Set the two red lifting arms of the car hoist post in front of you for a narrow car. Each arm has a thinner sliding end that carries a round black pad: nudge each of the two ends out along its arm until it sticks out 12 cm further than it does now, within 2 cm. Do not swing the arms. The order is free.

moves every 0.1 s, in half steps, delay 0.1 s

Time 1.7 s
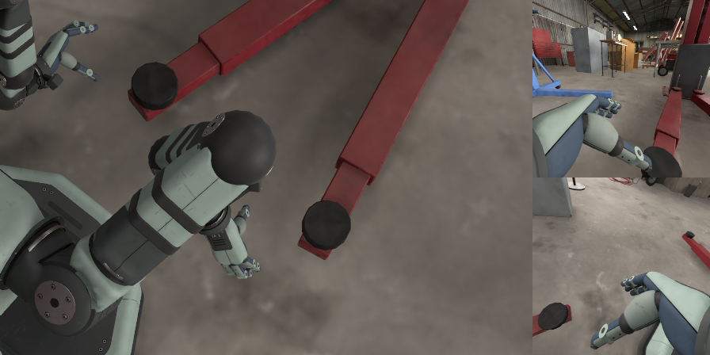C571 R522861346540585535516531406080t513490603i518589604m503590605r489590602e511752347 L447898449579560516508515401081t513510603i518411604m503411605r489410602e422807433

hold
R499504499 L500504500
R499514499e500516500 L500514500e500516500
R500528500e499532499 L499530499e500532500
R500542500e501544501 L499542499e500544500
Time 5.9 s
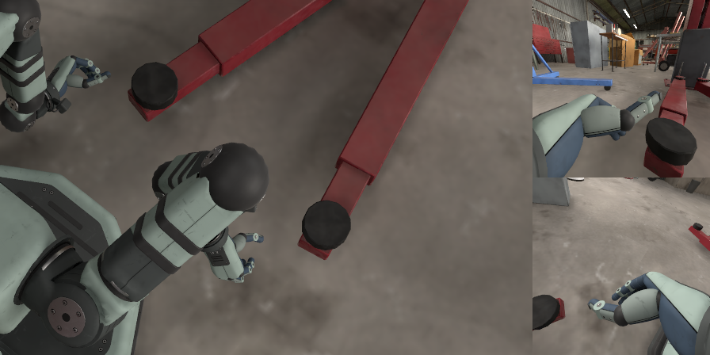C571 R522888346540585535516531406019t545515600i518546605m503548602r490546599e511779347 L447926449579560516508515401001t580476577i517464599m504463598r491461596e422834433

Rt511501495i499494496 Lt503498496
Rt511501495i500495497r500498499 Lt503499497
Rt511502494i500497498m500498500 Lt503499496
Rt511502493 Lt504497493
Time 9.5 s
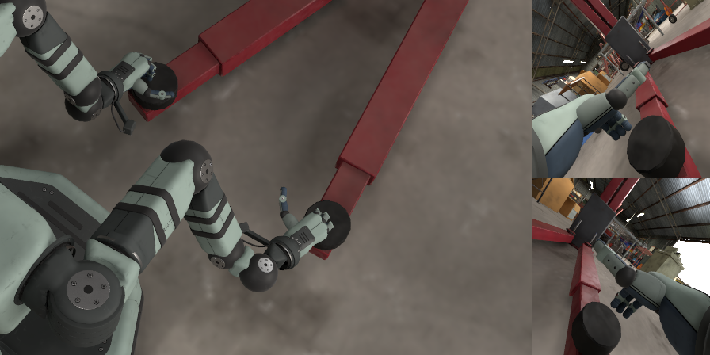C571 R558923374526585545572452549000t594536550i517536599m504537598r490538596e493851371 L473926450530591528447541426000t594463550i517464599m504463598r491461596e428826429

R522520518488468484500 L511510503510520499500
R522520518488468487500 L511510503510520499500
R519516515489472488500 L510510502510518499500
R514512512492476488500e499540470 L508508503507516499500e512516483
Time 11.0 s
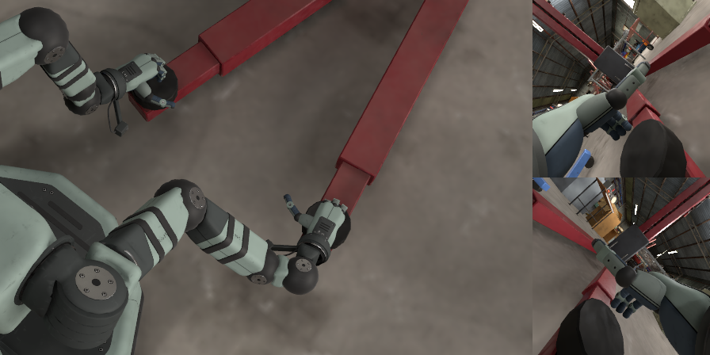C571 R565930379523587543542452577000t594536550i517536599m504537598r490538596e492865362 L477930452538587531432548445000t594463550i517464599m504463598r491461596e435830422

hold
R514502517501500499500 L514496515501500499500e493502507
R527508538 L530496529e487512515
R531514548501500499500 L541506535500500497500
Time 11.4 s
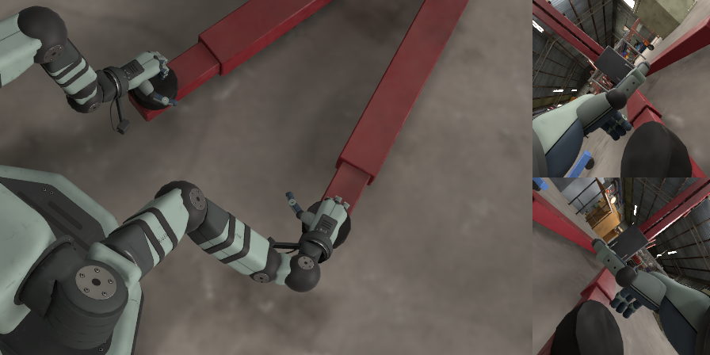C571 R568930383523587543541451577000t594536550i517536599m504537598r490538596e492866361 L481930455538587531432549445000t594463550i517464599m504463598r491461596e433831423

R528522550503500497500 L543518537502500496500
R521530540 L536530529
R512540527 L523542519
R505540511 L510544507
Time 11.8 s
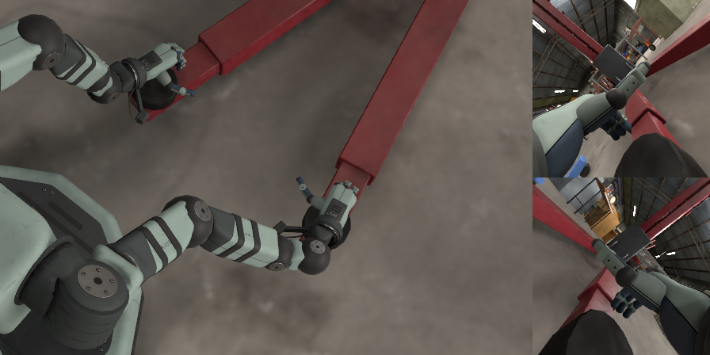C571 R573938392524586544541449576000t594536550i517536599m504537598r490538596e496870354 L488936461539586532433551445000t594463550i517464599m504463598r491461596e431841422

R499536499 L499538499
R495524489 L490524493
R491510481500500500500 L483512488
R487502477 L478502482
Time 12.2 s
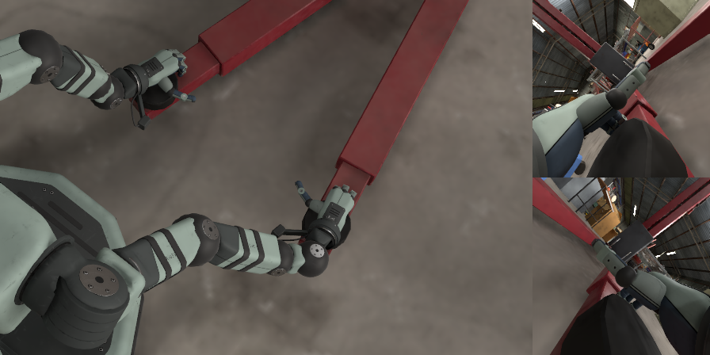C571 R573944390524586544541449576000t594536550i517536599m504537598r490538596e498873349 L487943460540586532433551446000t594463550i517464599m504463598r491461596e430847421

R482500473499500501500 L475500479499500501500
R480498464e484506504 L465500472i501503498m501503497
R475500450i500496498m499495496r501497498 L453502462498500504500i500509495m502509492r500506497
R467500435497500503500i499489493m500488491r501491494 L442502453497500506500i498516490m501515489r501512493
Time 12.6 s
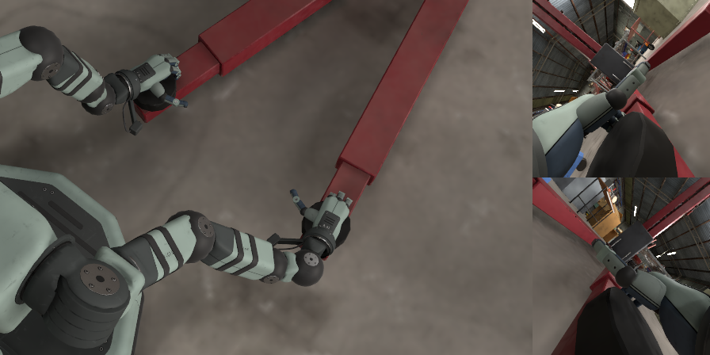C571 R569944385524586544540450576000t594536550i518543603m504545603r490544600e495873351 L482942456539586532433550446000t594463550i518457602m503455602r490457599e431844421

R463500425i498484490m502485489r502486491 L435502449r502514491
R463500422496502501500i499484490m503486489r502485490 L432502446496500504500i497515490m500514489r502514489
R465500425496502501500i500485490m502486489r502486489 L435502446i498514489m499513488r501512490
R468500434496502501500i500486490m501487488r501488490 L443502454497500503500i499512491m500512489r502508493
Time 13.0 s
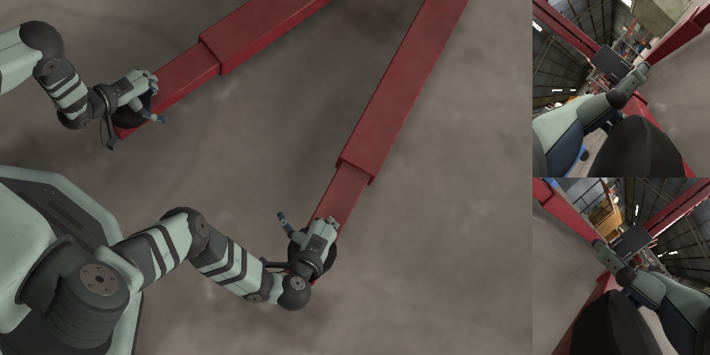C571 R562944371523588542541452578000t594536550i517534597m504536596r491535594e494873352 L470942446538588530431548445000t594463550i517467597m504465596r491467593e431841422

R473498445i500490492m499490490r500493494 L450500462497498503500i500509494m501508492r501503497
R480498458i499496497m499494494r500498499 L461500471497498503500i501503499m501504497r499496503
R487498468i500503502m500500499r499506504 L471500478i500497502m500499500r498489507
R492498477i502510506m500505504r497513508 Li500492504m499495503r499485509
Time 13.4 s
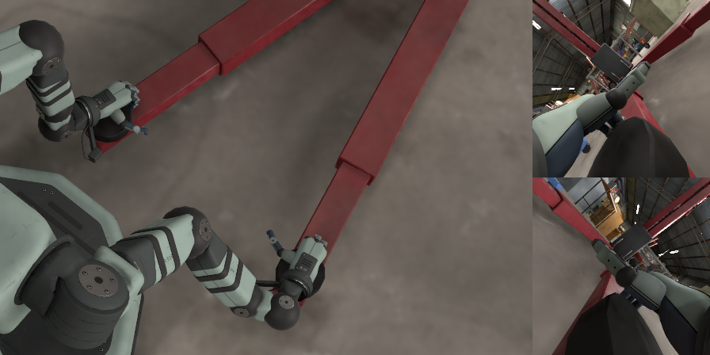C571 R557944364522588542541453578000t594536550i517532596m504534595r491534593e495872352 L463942441537588529431547444000t594463550i516466598m504465596r491464595e431841422

R496498484i504513507m499507505r496515508 L489502491i501492504m499494503r500491505
Ri502512505m498505504r496512506 Li502495503r501501500
R500498497499500501500i499504502m499501502r501499500 L496500498499500501500i502499501m501501500r500506497
Ri498495498m501496499r503492496 Li500504498m501507497
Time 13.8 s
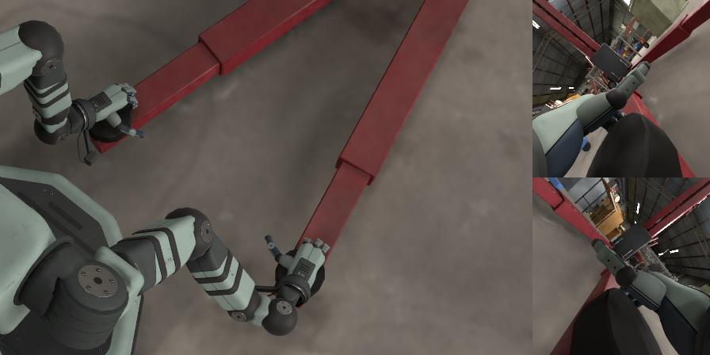C571 R557944362522589541542454578000t594536550i519545603m502542601r488547601e495872352 L462943440536589528431546444000t594463550i518458602m503458600r491459598e431841422

Ri498492497m502494497 L499498499i499505497m501511494r500503498
R499498499i499494497m501494495r501495497 Li499505497m500513492r501504498
R499498499i499497498m500492492 Li499507495m501513490r501504497
R500484500t491489521i500532504m500528505r499529505 L497482497i499503498m500506496r500501499
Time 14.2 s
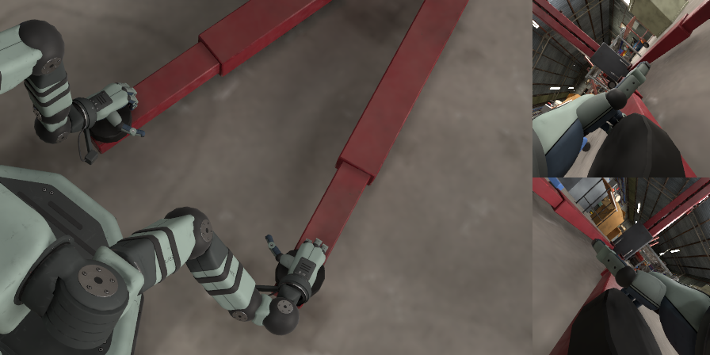C571 R557944362522589541542454578000t594536550i517538600m503539599r490539597e495872352 L462942440536589529431546444000t594463550i517462599m504462599r491462596e431841422

R503456503t474480539i501538505m498540506r499531506 L501450499i500498501m499499500r500498501
R505430509t452475545i500534502m500540504r500529503 L500420497499500501500m499497501r499497502
R504422507t432477534i500516500m500519500r500515500 L494406497t501501500i501497502m499497501r499497501
R501420504t446481517i500508500m501507500r500513500 L486406491499500501500t494515519i501487504m499488504r499490503
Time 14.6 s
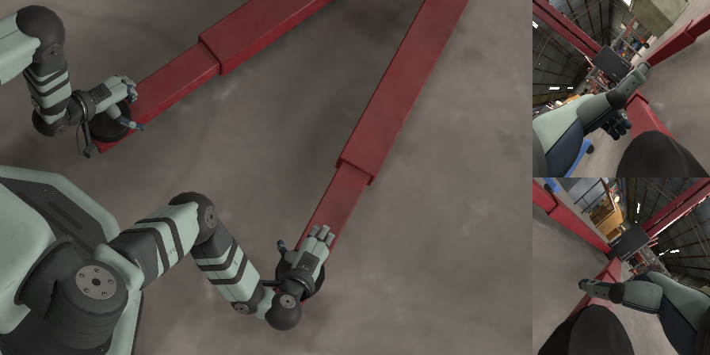C571 R558932363522589541542454578057t548509599i517577605m503580604r490573602e498864359 L462928440535589528431545444000t594463550i517460601m503460599r490460597e433826424

R500420500t465486506i500508501m500505501r500512500 L477410481t477529538i501478504m499481504r499482504
R496426493t488488500i500509500m500508501r500512500 L465422472t453538546i500473503m500474504r500479504
R491434484t494491498i500507499m500508500r500509500 L457438466499500501500t440533534i500474502m500475503r500478503
R488448478e512456516 L459456468t449519517i499479501m501478502r500477501
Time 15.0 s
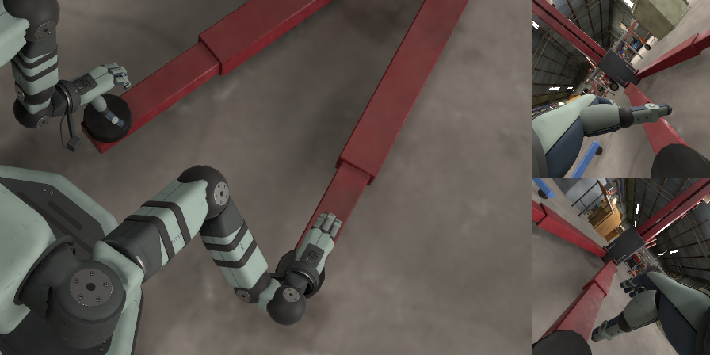C571 R557916362522589541542454578080t514493604i518587605m504588605r489588603e503850365 L455911434534590527430544443058t552503598i518432605m503433605r489437602e433810423

R489462477t498497499e507470510 L467470474t464508505i499487500m500482500r500480501
R492478486e506484503 L478484482i500487499m500485500r500482499
R496490493e504494499 L490492493t490501500m500489500r500490499
Re500500500 Lt495500500i500494499r500493499
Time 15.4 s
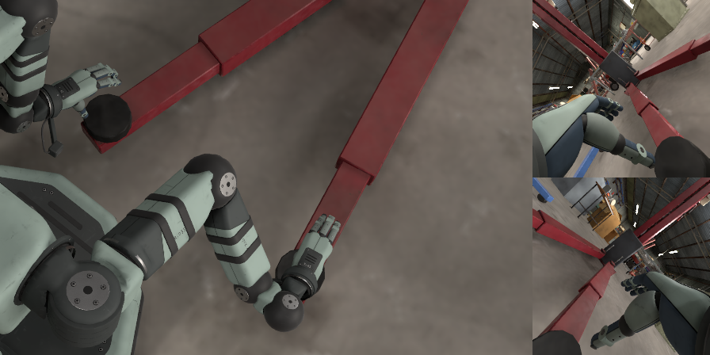C571 R555911359522589541542454578080t512490603i518589604m504590605r489590603e504845367 L450907430534590527430543443081t516511603i518413605m503412606r489414602e433808422

R500498500499500499500 Lt497500500
Lt498500500
hold
hold
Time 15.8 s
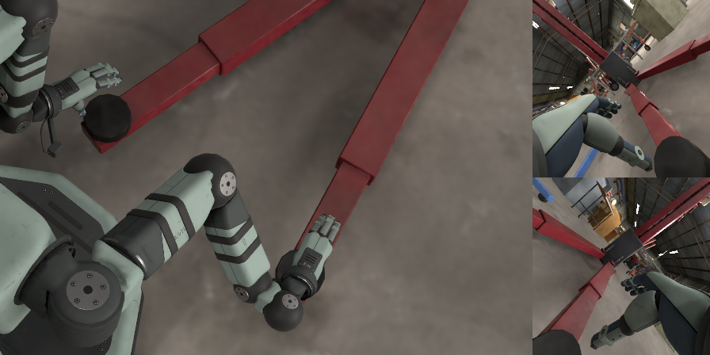C571 R555911359522589540542454578080t512490603i518589604m504590605r489590603e504845367 L450907430534590527430543443081t513511603i518411604m503410606r489410602e433808422

hold
hold
hold
hold
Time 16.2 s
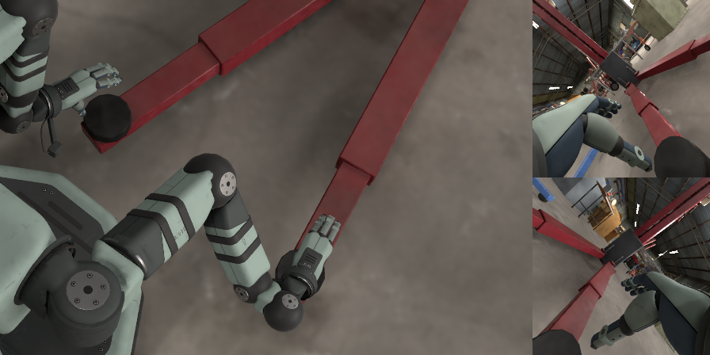C571 R555911359522589540542454578080t512490603i518589604m504590605r489590603e504845367 L450907430534590527430543443081t513511603i518411604m503410606r489410602e433808422

hold
hold
hold
hold
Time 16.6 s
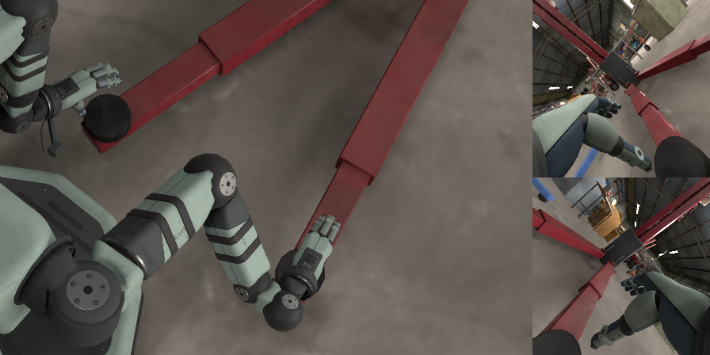C571 R555911359522589540542454578080t512490603i518589604m504590605r489590603e504845367 L450907430534590527430543443081t513511603i518411604m503410606r489410602e433808422

done
